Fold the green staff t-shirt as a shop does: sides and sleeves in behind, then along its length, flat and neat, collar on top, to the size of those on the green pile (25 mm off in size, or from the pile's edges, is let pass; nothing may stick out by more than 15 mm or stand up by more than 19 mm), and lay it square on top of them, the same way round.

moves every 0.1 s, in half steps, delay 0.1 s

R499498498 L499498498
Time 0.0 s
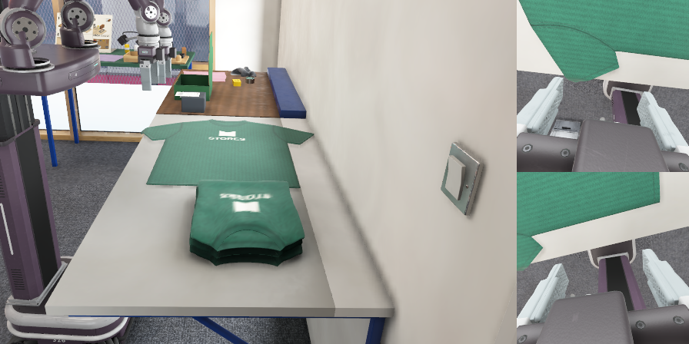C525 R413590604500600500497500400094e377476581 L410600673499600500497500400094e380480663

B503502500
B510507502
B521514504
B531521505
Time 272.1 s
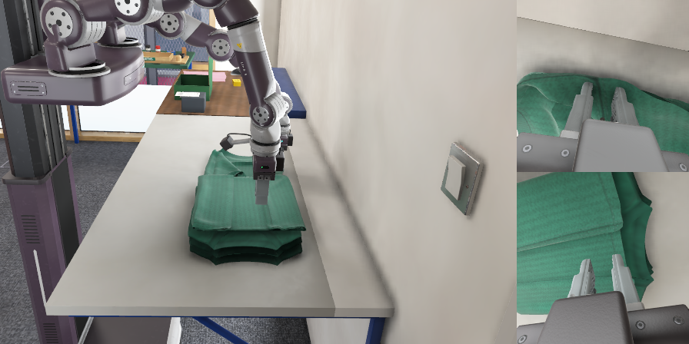C525 R503626480499599511503511401024e473506480 L521657600500600500503500400026e470552596

hold
L496498499500500500494
hold
L497498501500500500495
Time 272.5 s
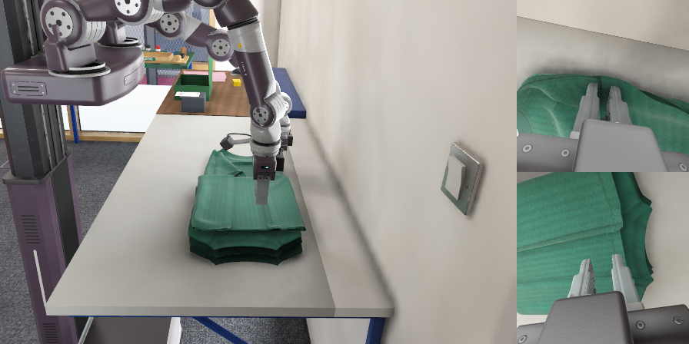C525 R503626480499599511503511401024e473506480 L520657600499600500503500400015e470552596

hold
L497498501498500499497
hold
L496498501501500498497
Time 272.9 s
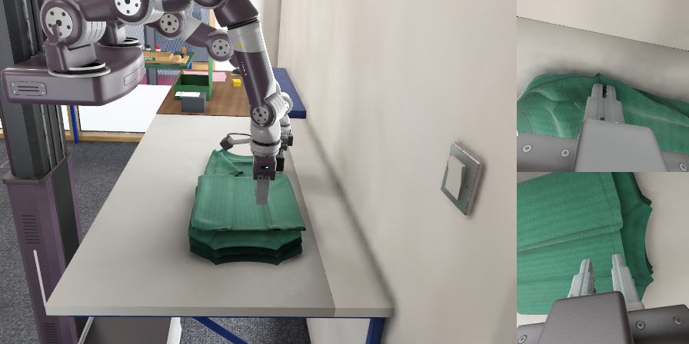C525 R503626480499599511503511401024e473505480 L521657600500600499503499400003e470552596

hold
hold
L498498499
hold
L498498499500500500504
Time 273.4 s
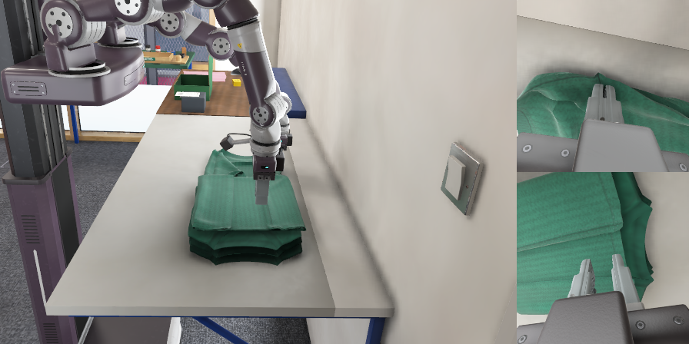C525 R503626480499599511503511401024e473505480 L520657600500600500503500400002e470551596

hold
hold
hold
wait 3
L495492502
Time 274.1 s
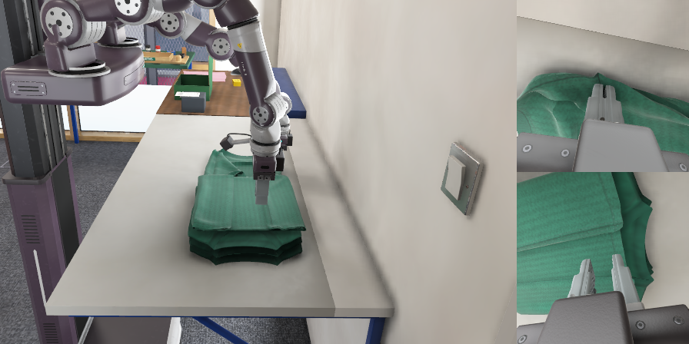C525 R503626480499599511503511401024e473505480 L520657600500600500503500400002e470551596

L494484506
L493476508
L491472508
L490470509
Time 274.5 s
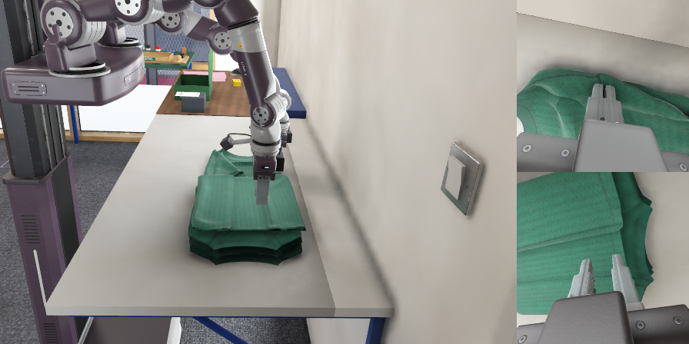C525 R503626480499599511503511401024e473505480 L519653601500600500503500400002e471545597

L490470509
L491474508
L494478506
L494486504
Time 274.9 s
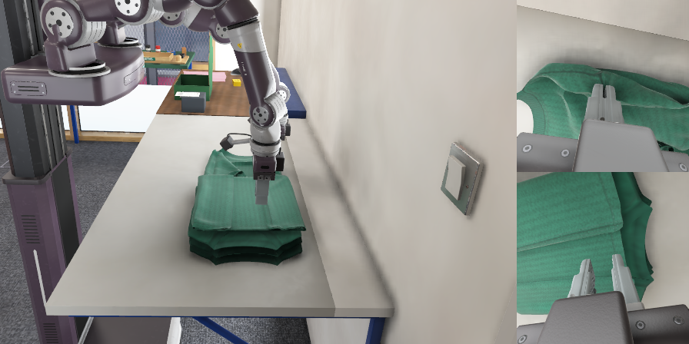C525 R503626480499599511503511401024e473505480 L518648603500600500503500400002e472538598

hold
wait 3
L498498499
L496498501
L492496506500504500500
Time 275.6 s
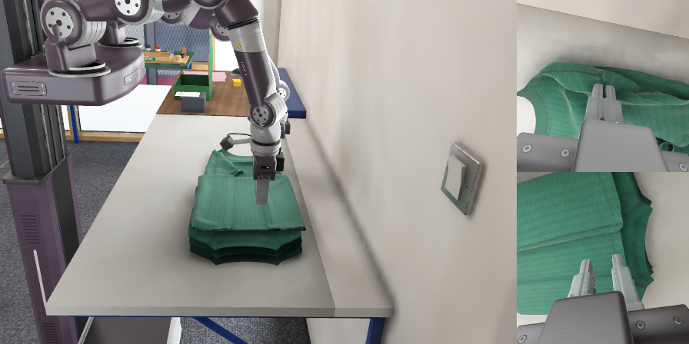C525 R503626480499599511503511401024e473505480 L518647603500600500503500400002e472537598

L483496513500510500500
L475496517500516500500
L473496518500520500500
L471496518499522502500
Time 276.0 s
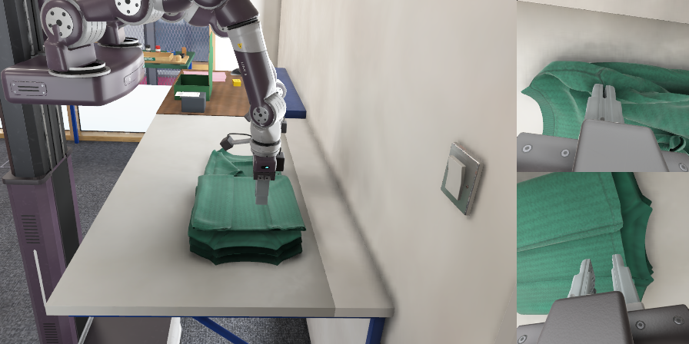C525 R503626480499599511503511401024e473505480 L514647606500600500493500400002e472533600

L471500516499524502500
L473504512500524500500
L471508509500524500500
L470512509502526501500
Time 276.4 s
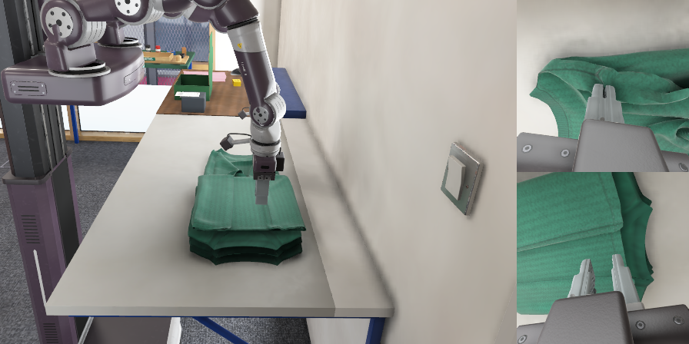C525 R503626480499599511503511401024e473506480 L508648608500600499475499403002e471531602

L473516506502526501500
L478516503500522500500
L485512501500514500500
L491504501500508500500
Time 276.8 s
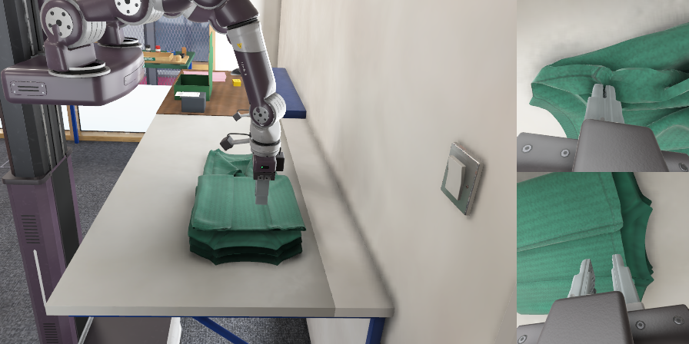C525 R503626480499599511503511401024e473505480 L504651609500600500461500408002e471533603

L496500501
hold
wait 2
L500504500500500500523
L502512501
